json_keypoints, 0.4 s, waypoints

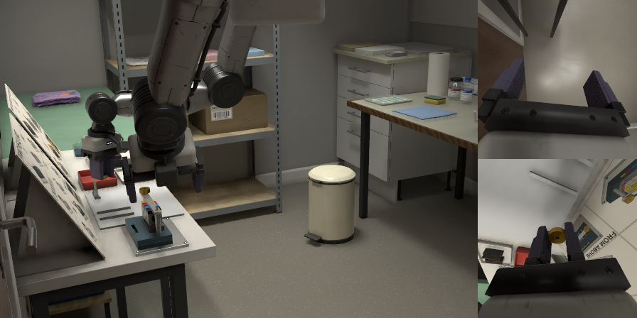R 469 -176 102, 8 2 -100, 52 85 6, 25. L 182 394 274, 12 -54 -83, -96 -29 5, 94. Base. Camera -18 1306 601, 8 -95 -30, -100 -7 -4
{"right": {"points": [460.3, -179.3, 221.6, 457.8, -195.3, 100.6, 481.1, -157.4, 103.4]}, "left": {"points": [167.2, 459.1, 374.0, 127.1, 378.0, 276.8, 236.0, 411.0, 271.0]}, "base": [0.0, 0.0, 0.000]}

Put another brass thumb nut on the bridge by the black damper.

{"right": {"points": [406.6, -142.7, 247.4, 436.1, -140.2, 130.6, 431.7, -120.1, 131.8]}, "left": {"points": [167.1, 459.0, 374.0, 127.0, 377.9, 276.7, 236.0, 411.0, 271.0]}, "base": [0.0, -0.1, 0.000]}
